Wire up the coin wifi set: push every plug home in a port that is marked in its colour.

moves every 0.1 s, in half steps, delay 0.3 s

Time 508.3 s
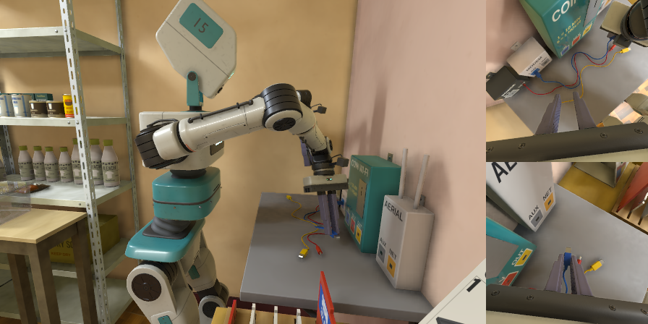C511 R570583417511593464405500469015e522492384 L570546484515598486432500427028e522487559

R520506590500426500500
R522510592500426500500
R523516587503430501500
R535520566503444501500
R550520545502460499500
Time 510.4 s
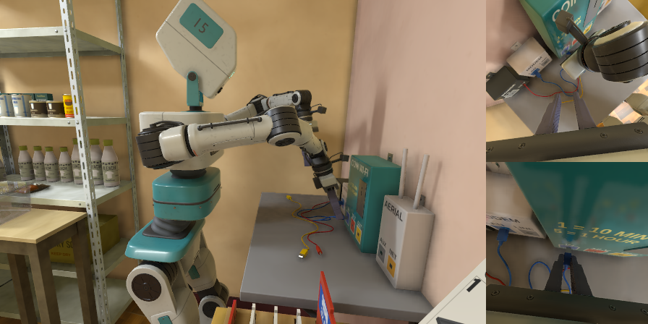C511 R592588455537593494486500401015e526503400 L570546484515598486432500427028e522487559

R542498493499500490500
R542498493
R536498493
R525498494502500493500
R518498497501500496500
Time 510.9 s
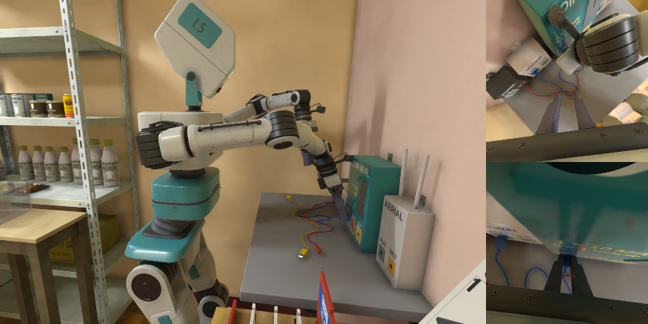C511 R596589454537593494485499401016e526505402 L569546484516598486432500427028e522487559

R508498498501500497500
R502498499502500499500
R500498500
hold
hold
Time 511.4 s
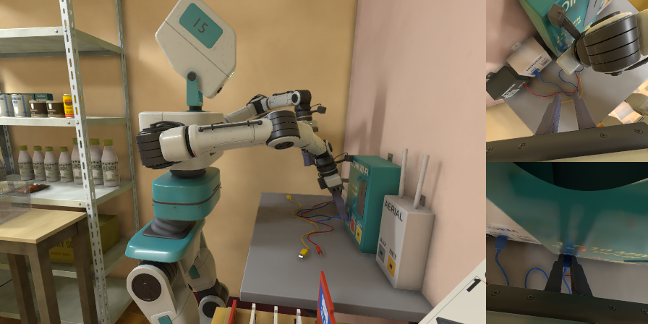C511 R596589454537593494486500401015e526505401 L570546484515598486432500427028e522487559

R502500499500500500510
R500500500500502500513
hold
R500500500500500500500
hold
R498498501
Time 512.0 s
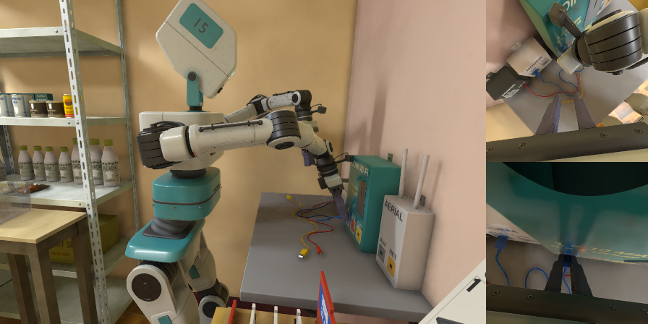C511 R596589454537593495485500401015e526505401 L570546484515598486432500427028e522487559

R490484501
R477466501500502500500
R460448487501512502500
R446440469501524504500e486438469
R442454436501544504500
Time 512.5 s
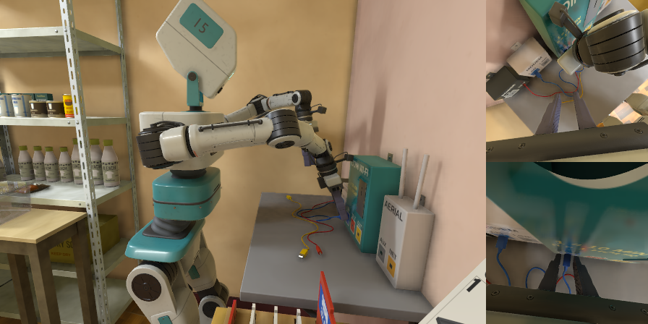C511 R595587454537593495485500401028e526504400 L570546484515598486432500427028e522487559

R440472410502562506500 L499502496500502500500
R441482399502568508500 L498512480499508498500
R442482396503570510500 L494524456497514497500
R441484397504570507500 L490542428497524497500e525506465
R441484397504570507500 L487556406495534497500e534510449
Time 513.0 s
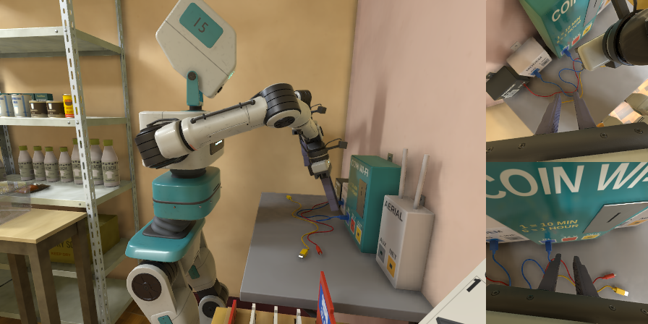C511 R581575442532594485455501411028e522490390 L570546484515598485431500427028e522487559

R442482395506570506500 L486560393494538495500
R442482396506570505500e460480427 L485562392492538494500
R441482399506570505500e455480428 L484562390491538497500
R442480401505568503500e448486426 L484562390491538497500
R445482404505564503500e443492426 L485562392491538497500
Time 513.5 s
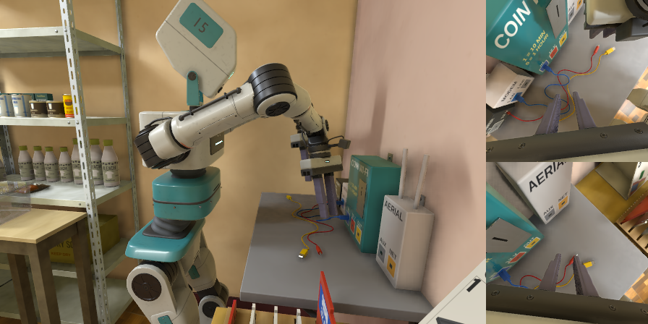C511 R566569413513596475410501457028e515483371 L567558463513597479415500447028e530490548

R449486411505560503500e443498432 L485562392491538497500
R463488434504546501500e455500449 L486560393491536497500
R476492457502530499500e469500468 L488558401491534499500
R489496478500514500500 L491544425494526500500
L495528451496518499500
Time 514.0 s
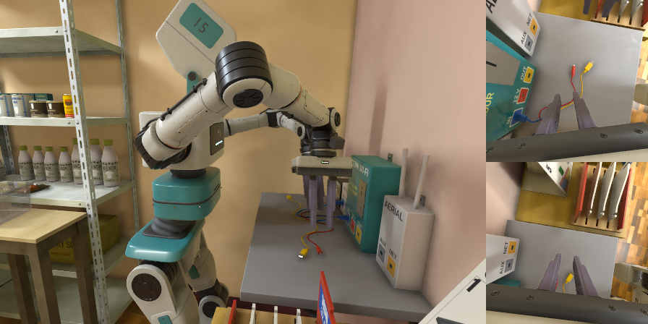C511 R550565387496598479402500518028e500480351 L563576433506594468402500481028e540501527

L499512475
L500504494497502499500
L500500500
hold
L500502500
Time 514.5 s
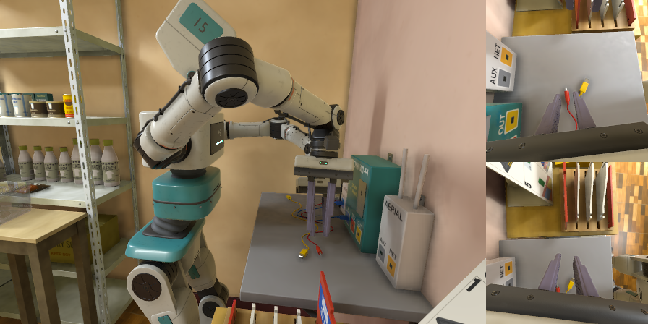C511 R547564381494598481405500532028e496480346 L560586415499593463400499502028e542511512

L502514499
L504528499
L503538497
L503542497
L502538499
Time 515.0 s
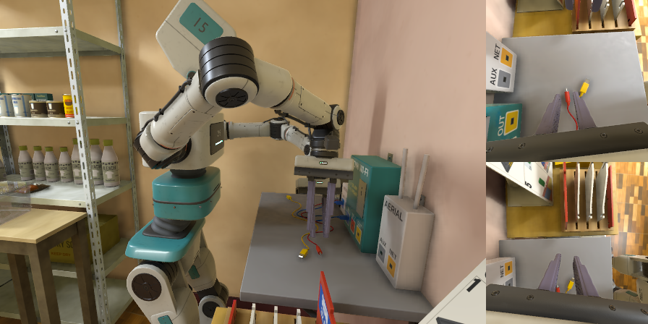C511 R547564381494598481405500532028e496480346 L561587415499593462400500503028e542512512

L501530502e499506498
L500516500e499500498
hold
hold
L502504499502498499472
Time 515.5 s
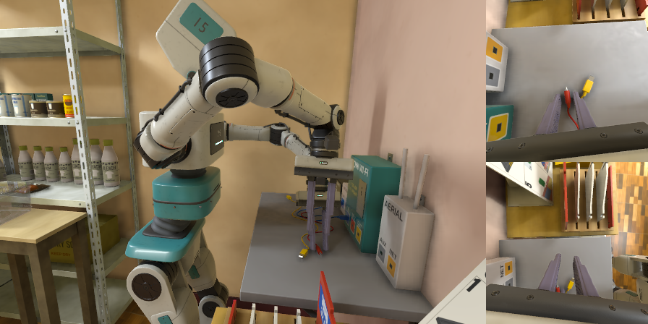C511 R547564381494598481405500532028e496480346 L561597415499593462400500503028e542517510

R500500500
L500504500500500500500
hold
hold
hold
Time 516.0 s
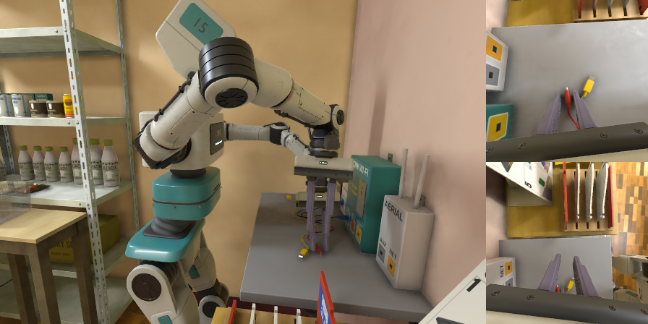C511 R547564381494598481405500532028e496480346 L561597415500593463400500502028e542517510

hold
hold
L500484500
L503460501500498500500
L508436512500482500500
L513430523500462500500
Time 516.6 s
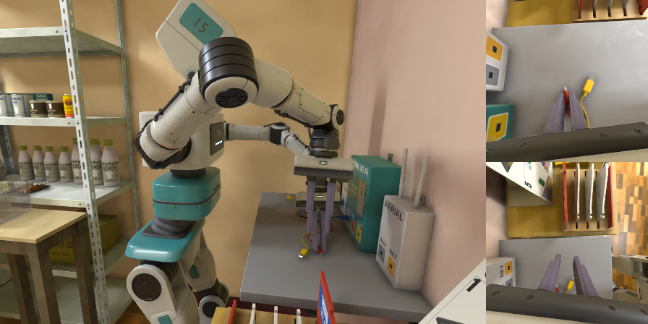C511 R547564381494598481405500532028e496480346 L561597415499593462400500502011e542517510

L521450535500444500500e496444528
L528476544500432500500e493446525
L529490545501428502500e493456517
L529496547501426502500e492462509
L529502547500426500500
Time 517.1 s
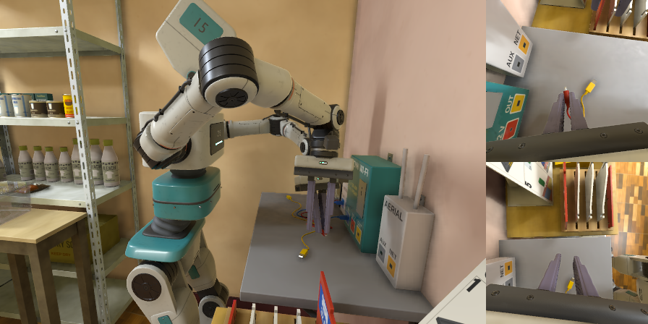C511 R547564381494598481405500532028e496480346 L564584419510593464403501475011e541506516

L529506547500426500500
L529512545501426502500
L531516545502428499500
L544518532500442500500e500502473
L555520521500458500500
